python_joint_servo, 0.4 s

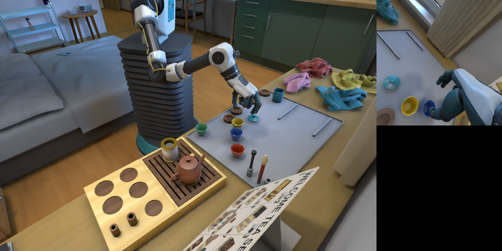R joints 32 36 93 27 -82 14, 566 -459 148, 1 0 -100, 97 -24 1, 57, tips 14 10 124, 24 83 125, 6 83 125, -10 41 66, -21 39 59. Torso joints 261. Base. Camera 597 -1175 631, -27 72 -63, 95 32 -4
arm.servo_j([0.553, 0.629, 1.625, 0.476, -1.425, 0.252])
arm.gripper.move(0.057)
arm.move_thumb(0.014, 0.010, 0.124)
arm.move_index(0.024, 0.083, 0.125)
arm.move_middle(0.006, 0.083, 0.125)
arm.move_ring(-0.010, 0.041, 0.066)
arm.move_little(-0.021, 0.039, 0.059)
torso.move(0.261)
base.move(0.000, 0.000, 0.000)

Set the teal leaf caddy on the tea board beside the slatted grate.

arm.servo_j([0.673, 0.364, 1.561, 0.356, -1.474, 0.013])
arm.move_thumb(0.015, 0.011, 0.124)
arm.move_ring(-0.010, 0.040, 0.065)
arm.move_little(-0.021, 0.040, 0.059)
